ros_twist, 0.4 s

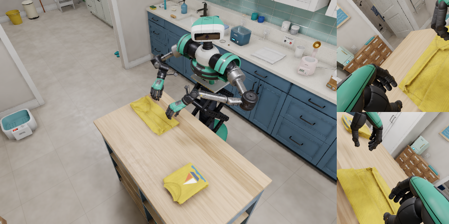R 468 -38 129, 18 9 -98, 85 49 20, 30, tips 15 24 124, 21 69 125, 4 70 126, -12 70 122, -27 72 110. L 510 173 134, 18 -10 -98, -89 41 -21, 30, tips 15 -25 124, 21 -69 126, 4 -69 125, -12 -70 121, -28 -72 109. Base. Camera 1151 1036 1200, -42 -59 -69, -79 61 -5

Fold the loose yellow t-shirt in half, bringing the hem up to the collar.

right_twist: {linear: {x: 0.025, y: 0.023, z: -0.001}, angular: {x: 0.00, y: 0.03, z: 0.02}}
right_gripper: {position: 0.030}
right_thumb: {thumb_x: 0.000, thumb_y: 0.000, thumb_z: 0.000}
right_index: {index_x: 0.000, index_y: 0.000, index_z: 0.000}
right_middle: {middle_x: 0.000, middle_y: 0.000, middle_z: 0.000}
right_ring: {ring_x: 0.000, ring_y: 0.000, ring_z: 0.000}
right_little: {little_x: 0.000, little_y: 0.000, little_z: 0.000}
left_twist: {linear: {x: -0.019, y: 0.002, z: -0.001}, angular: {x: 0.02, y: 0.01, z: -0.02}}
left_gripper: {position: 0.030}
left_thumb: {thumb_x: 0.000, thumb_y: 0.000, thumb_z: 0.000}
left_index: {index_x: 0.000, index_y: 0.000, index_z: 0.000}
left_middle: {middle_x: 0.000, middle_y: 0.000, middle_z: 0.000}
left_ring: {ring_x: 0.000, ring_y: 0.000, ring_z: 0.000}
left_little: {little_x: 0.000, little_y: 0.000, little_z: 0.000}
cmd_vel: {linear: {x: 0.000, y: 0.000}, angular: {z: 0.000}}
